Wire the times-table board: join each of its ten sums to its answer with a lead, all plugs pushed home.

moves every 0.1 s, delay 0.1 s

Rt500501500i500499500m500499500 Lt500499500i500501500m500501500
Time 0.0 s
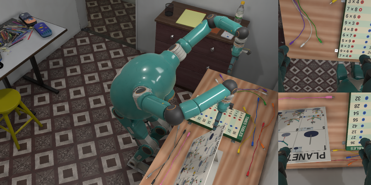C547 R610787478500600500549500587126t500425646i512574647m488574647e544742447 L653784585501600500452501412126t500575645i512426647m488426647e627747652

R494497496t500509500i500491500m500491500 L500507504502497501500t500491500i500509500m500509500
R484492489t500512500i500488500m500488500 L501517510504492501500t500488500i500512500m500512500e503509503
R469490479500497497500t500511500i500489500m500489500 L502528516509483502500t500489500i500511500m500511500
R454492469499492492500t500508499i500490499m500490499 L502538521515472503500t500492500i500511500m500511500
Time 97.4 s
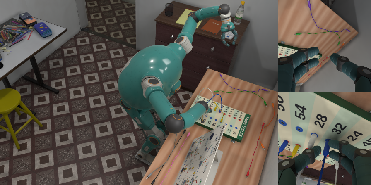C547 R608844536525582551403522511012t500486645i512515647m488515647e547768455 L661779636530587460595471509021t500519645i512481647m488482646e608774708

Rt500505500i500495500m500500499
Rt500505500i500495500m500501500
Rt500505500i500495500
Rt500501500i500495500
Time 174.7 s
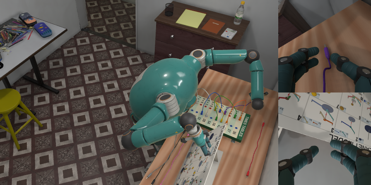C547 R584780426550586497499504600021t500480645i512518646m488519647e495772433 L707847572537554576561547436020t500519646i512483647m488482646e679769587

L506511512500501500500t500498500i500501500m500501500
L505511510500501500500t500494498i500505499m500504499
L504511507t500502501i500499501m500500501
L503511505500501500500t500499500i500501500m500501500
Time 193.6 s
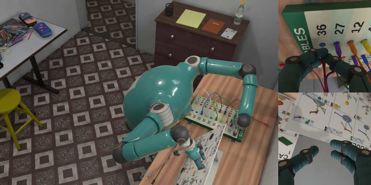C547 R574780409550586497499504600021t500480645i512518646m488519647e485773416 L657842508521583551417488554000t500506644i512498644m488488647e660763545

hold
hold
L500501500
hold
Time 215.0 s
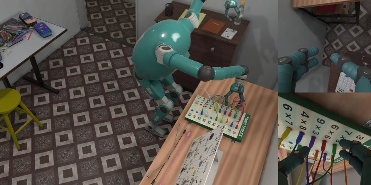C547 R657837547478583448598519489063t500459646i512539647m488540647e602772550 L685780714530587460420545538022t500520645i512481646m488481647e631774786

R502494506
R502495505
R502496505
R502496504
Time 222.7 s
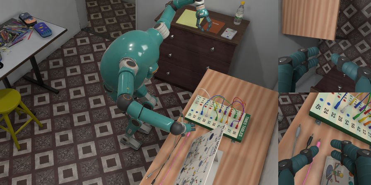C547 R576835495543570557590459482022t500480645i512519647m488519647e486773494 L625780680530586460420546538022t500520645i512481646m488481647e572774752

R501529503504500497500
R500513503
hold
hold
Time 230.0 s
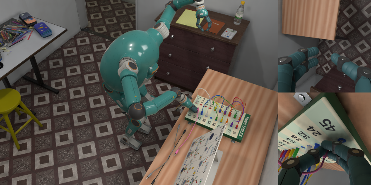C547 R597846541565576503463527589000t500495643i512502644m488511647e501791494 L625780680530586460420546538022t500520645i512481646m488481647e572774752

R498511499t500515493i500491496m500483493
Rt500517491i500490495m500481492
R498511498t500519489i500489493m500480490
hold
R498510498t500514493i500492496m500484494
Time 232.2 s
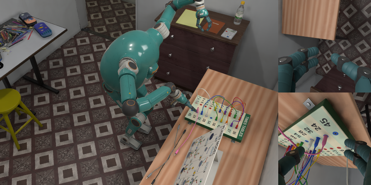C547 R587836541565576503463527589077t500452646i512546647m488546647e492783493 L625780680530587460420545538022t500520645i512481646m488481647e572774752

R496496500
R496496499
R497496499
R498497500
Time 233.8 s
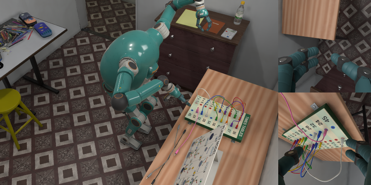C547 R576821540565576503463527589080t500451646i512547647m488548647e478774494 L625780680530586460420546538022t500520645i512481646m488481647e572774752

R494492499e498520499
R495493499e499522498
R497495499e499516499
Re500508499
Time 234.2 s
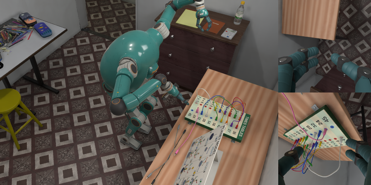C547 R573818540564576504463527589080t500451646i512547647m488548647e476783493 L625780680530587460419545538022t500520645i512481646m488481647e572774752

R500499500
hold
R500499500t500503500i500498500m500498500
R498490498t500512500i500490500m500490500
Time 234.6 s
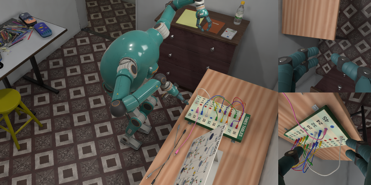C547 R572817540564576504463527589080t500451646i512547647m488548647e476785493 L625780680530587460420545538022t500520645i512481646m488481647e572774752

R496479496t500512500i500488500m500489500
R491470492501502501500i500488500m500488500
R485464487502504502500t500511500i500488500m500488500
R484470488502504502500t500512500i500488500m500488500e474470512
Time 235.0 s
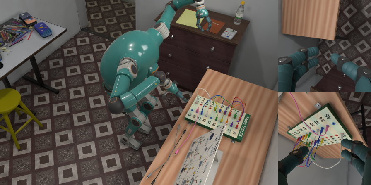C547 R570809538564577503464526590058t500462646i512537647m488538647e472777495 L626780680530587460419545538022t500520645i512481646m488481647e572774752

R486482490502503502500t500512500i500487500m500488500e490508501
R487491488502503502500t500509500i500492500e499531494
R487492487502504501500t500508498i500494498m500494498e500531495
R481492483503505502500t500505500i500495500m500495500e498532498
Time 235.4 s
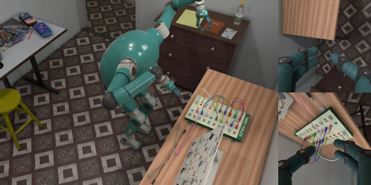C547 R564800533562579502468522592032t500475646i512523647m488525647e465776496 L626780680530586460419545538022t500520645i512481646m488481647e572774752

R467493473504509504500t500507498i500494499m500494499
R456491464506512506500t500500501i500500501m500500501
R453486461506514507500t500503499i500497499m500498499
R455478464506514506500t500498501i500501500m500499500e478500507
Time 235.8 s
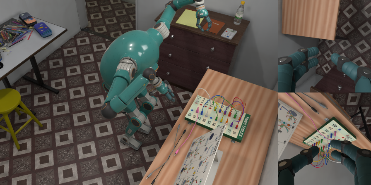C547 R550796522558581501479514597020t500482645i512518646m488519646e463794496 L625780680530586460419545538022t500520645i512481646m488481647e572774752

R459467467505513506500m500499500e472475508
R466464473503510505500e479469506
R477473482502507503500e487478504
R488485489501504502500e492486503 Le499499500
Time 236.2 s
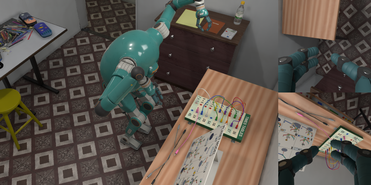C547 R532783508551586497496506600022t500480645i512519646m488519646e453790499 L625780680530586460420546538022t500520645i512481646m488481647e572774752

R495494495
R499499499
hold
hold
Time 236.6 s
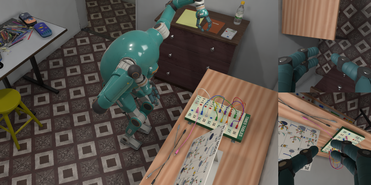C547 R528779505550587497499504600022t500480645i512519646m488519646e451786500 L625780680530587460419545538022t500520645i512481646m488481647e571774752

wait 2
B501499500
B502495500
B503489500
B504484500
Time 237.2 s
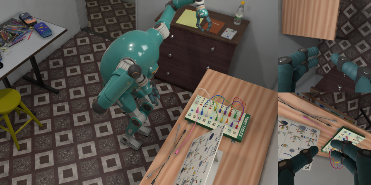C547 R528779505550587496499505600022t500480645i512519646m488519646e451786499 L626780679530586459419545538022t500520645i512481646m488481647e571774751

B506480500
B507476500
B508472500
B508470500
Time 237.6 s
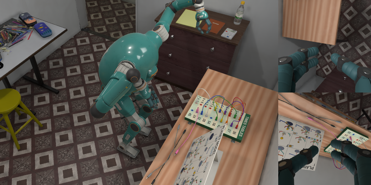C547 R526779496550587496499505600022t500480645i512519646m488519646e449786490 L623780670530586459419546538022t500520645i512481646m488481647e569774742

B509467500
B510465500
B510464499
B510464499
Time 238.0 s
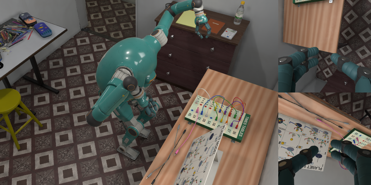C547 R523779481550587496499505600022t500480645i512519646m488519646e446786476 L620780656530586460420546538022t500520645i512481646m488481647e566774728

B511464500
B510464500
B510466500
B509468500
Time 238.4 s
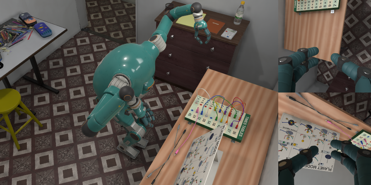C547 R519779465550587496499505600022t500480645i512519646m488519646e442786460 L616780639530587460420545538022t500520645i512481646m488481647e562774711

B508470500
B508473500
B507477500
B505481500
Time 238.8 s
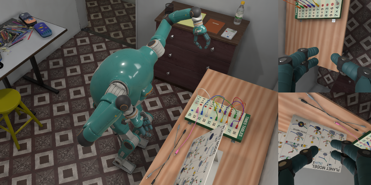C547 R516779452550587496499505600022t500480645i512519646m488519646e438786446 L613780627530587460420545538022t500520645i512481646m488481647e559774698

B504486500
B503490500
hold
hold
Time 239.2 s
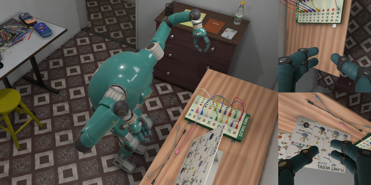C547 R514779445550587497499504600022t500480645i512519646m488519646e437786439 L611780619530587460420546538022t500520645i512481646m488481647e557774691

hold
hold
hold
hold
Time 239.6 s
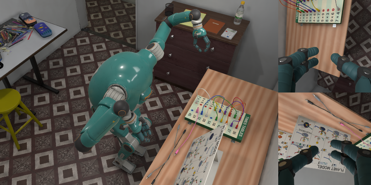C547 R514779444550587496499505600022t500480645i512519646m488519646e437786439 L611780619530586460420545538022t500520645i512481646m488481647e557774691

hold
hold
L496502488
L491504472499501501500
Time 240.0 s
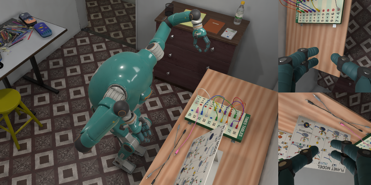C547 R514779444550587496499505600022t500480645i512519646m488519646e437786439 L611780618530586460419546538022t500520645i512481646m488481647e557774691

L486507455498504503500
L482510442498506504500
L480511436497507505500
L480510435496508505500
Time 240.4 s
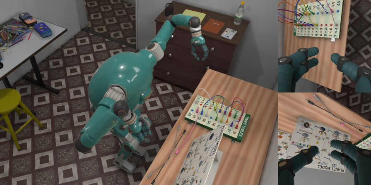C547 R514779444550587496499505600022t500480645i512519646m488519646e437786439 L604783596523587456420543542022t500520645i512481646m488481647e565768686

L480508435495508505500
L480506435495509506500
L480504435494510506500e535479459
L480502434493510506500
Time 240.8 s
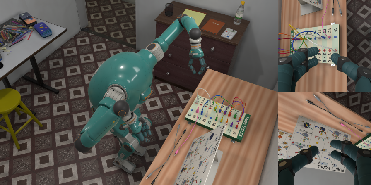C547 R514779444550587496499505600022t500480645i512519646m488519646e437786439 L594787567509585449423539550022t500520645i512481646m488481647e582758672

L480501435493510505500
L481502435493510505500
L481504434492510505500e525491447
L481507434491509506500e521495446
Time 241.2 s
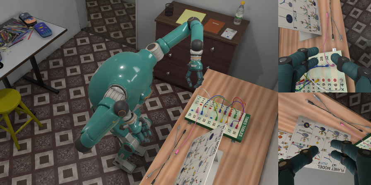C547 R514779444550587496499505600022t500480645i512519646m488519646e437786439 L585788538494580441428538558022t500520645i512481646m488481647e595751651

L482511435491509505500e519502445
L483517436491509505500e517509444
L483523438491509504500e514514445
L484530442491508504500
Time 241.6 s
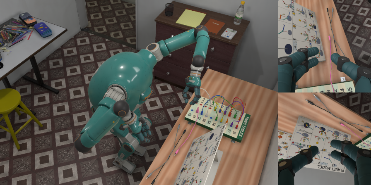C547 R514779444550587496499505600022t500480645i512519646m488519646e437786439 L575794510478572434433539564022t500520645i512481646m488481647e604751626

L486540448491507504500
L489550456491507503500
Re500499500 L493559467491506503500e507545469
L496565476492505502500e505550478
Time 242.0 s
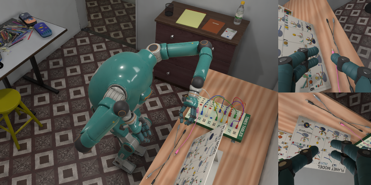C547 R514779444550587496499505600022t500480645i512519646m488519646e437786439 L568813489466562429439543566022t500520645i512481646m488481647e608765604

L497568481493504502500e502555481
L497566484495503501500
L498548488497501500500
L499529492
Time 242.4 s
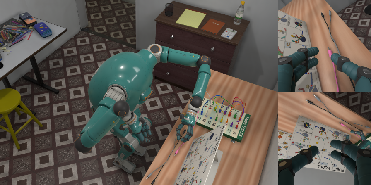C547 R514779444550587496499505600022t500480645i512519646m488519646e437786439 L566841481460554426441546566022t500520645i512481646m488481647e609788595

L500514496
hold
hold
hold
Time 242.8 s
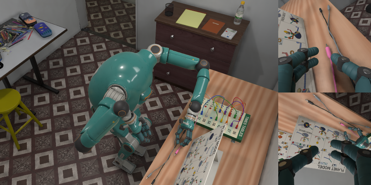C547 R514779444550587496499505600022t500480645i512519646m488519646e437786439 L565847479460554426441547566022t500520645i512481646m488481647e608794592

L497505496t500499500m500502500
L493510491t500493498i500504499m500506498
L492512490t500498500i500501500m500502500
L493511492t500493497i500506498m500506498
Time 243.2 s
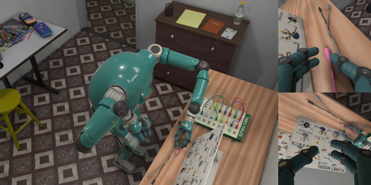C547 R514779444550587496499505600022t500480645i512519646m488519646e437786439 L563849477460554426441547566017t500517645i512482646m488484646e607795590

L495511495t500500501i500501501m500500501
L497511497t500498500i500502500m500502500
L499510498t500501502i500500501m500501501
L500509499t500497501i500504501m500504501
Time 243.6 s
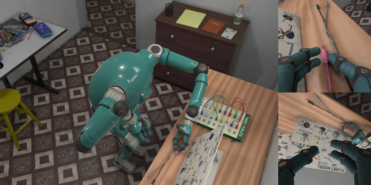C547 R514779444550587496499505600022t500480645i512519646m488519646e437786439 L561854475460554426441547566013t500515645i512485646m488486646e606798587

L500507500t500497501m500504500
L501508500t500498501i500505500m500505500
L502508500501500500500t500498502i500506500m500501500
Lt500504502i500506500
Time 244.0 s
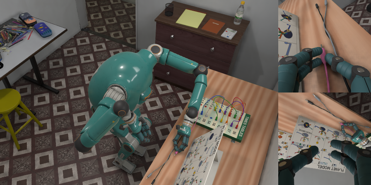C547 R514779444550587496499505600022t500480645i512519646m488519646e437786439 L561856475460553425441547566003t500508644i512489647m488488647e605800586

L502507500i500505500
Li500506500
Li500506500m500502499
Li500506500
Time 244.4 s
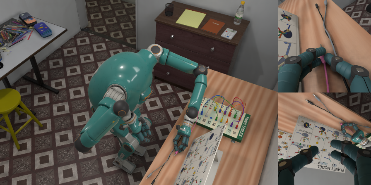C547 R514779444550587496499505600022t500480645i512519646m488519646e437786439 L561856474460553426441547566000t500508644i512495647m488487647e605801587

Lt500497499i500504497m500508497
Lt500495499i500504497
Lt500497500i500502498m500507498
Lt500498500
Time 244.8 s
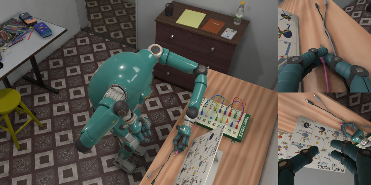C547 R514779444550587496499505600022t500480645i512519646m488519646e437786439 L561856474460553426441547566000t500506643i512498646m488487647e605801587

hold
hold
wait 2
L502489501500500500500
L502470502501499501500e505474503
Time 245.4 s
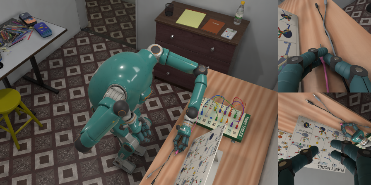C547 R514779444550587496499505600022t500480645i512519646m488519646e437786439 L561856475460553426441547566000t500506644i512498646m488487647e605801587

L503447504503497505500e507458506
L505435508507493510500
L507432512512489515500
L509435515515486519500
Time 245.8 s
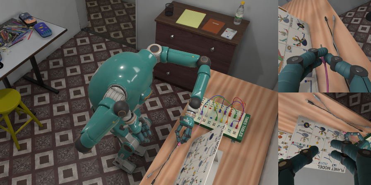C547 R514779444550587496499505600022t500480645i512519646m488519646e437786439 L563832477460555426431535564000t500507644i512498646m488488647e608785590

L514441520517484521500
L518446526518482522500e499464528
L523454533518481523500e499468533
L526463538518480523500e498474536
